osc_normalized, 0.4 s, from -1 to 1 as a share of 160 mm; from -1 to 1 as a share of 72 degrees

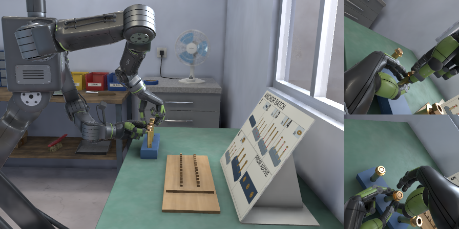R 419 -58 114, -2 -2 -100, 98 19 -2, 30, tips 15 24 124, 23 69 125, 6 70 125, -10 40 66, -22 40 59. L 412 -53 78, 89 -43 -14, -44 -90 0, 11, tips 15 -32 124, 24 -59 125, 6 -58 125, -10 -43 56, -22 -42 51. Base. Camera 186 -1312 441, 24 94 -23, 97 -24 2

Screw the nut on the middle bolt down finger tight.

[0.002, -0.005, 0.001, 0.006, -0.002, -0.004, 0.59, 0.001, 0.030, 0.000, 0.000, -0.042, 0.000, 0.000, -0.049, 0.003, 0.000, 0.000, 0.000, 0.000, 0.000, 0.000, -0.003, -0.001, -0.014, 0.000, 0.000, 0.000, 1.00, 0.003, -0.058, -0.032, -0.004, 0.027, -0.014, -0.003, 0.029, -0.019, 0.000, 0.000, 0.000, 0.000, 0.000, 0.000, 0.000, 0.000, 0.000]
